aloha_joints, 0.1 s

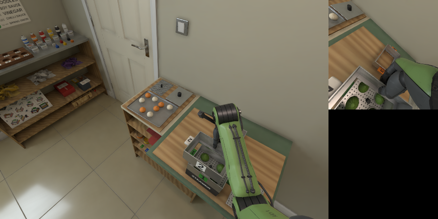R joints 15 16 105 -114 40, 456 -275 200, -34 18 -92, 63 -68 -36, 0, tips 15 39 124, 23 54 125, 7 53 125, -10 43 56. Torso joints 868. Base. Camera 129 -10 822, 67 -8 -74, -11 -99 0
[0.270, 0.274, 1.835, -1.984, 0.704, 0.00, 0.015, 0.039, 0.124, 0.023, 0.054, 0.125, 0.007, 0.053, 0.125, -0.010, 0.043, 0.056, 0.868, 0.000, 0.000, 0.000]

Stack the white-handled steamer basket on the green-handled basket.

[0.261, 0.285, 1.826, -1.971, 0.703, 0.00, 0.015, 0.051, 0.120, 0.022, 0.047, 0.123, 0.006, 0.049, 0.123, -0.010, 0.043, 0.056, 0.868, 0.000, 0.000, 0.000]
